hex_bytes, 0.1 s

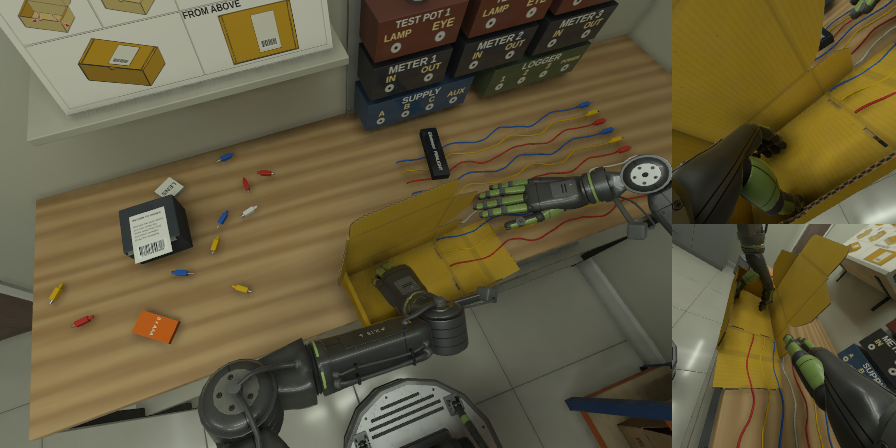R 390 676 325, -15 99 0, -98 -15 10, 28, tips 55 104 75, 27 143 97, 4 150 106, -18 145 97, -40 120 89. L 127 720 175, 1 100 -3, 38 -3 -93, 70, tips 14 -4 125, 21 -89 125, 4 -89 125, -12 -90 121, -27 -91 109. Base. Camera 1539, -1 90 43, 100 1 0

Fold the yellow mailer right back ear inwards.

76682A8847DA82072BB458008008008008008008008008008008008008008008007FC7FA7FE800800800391800800800800800800800800800800800800800800800800800800
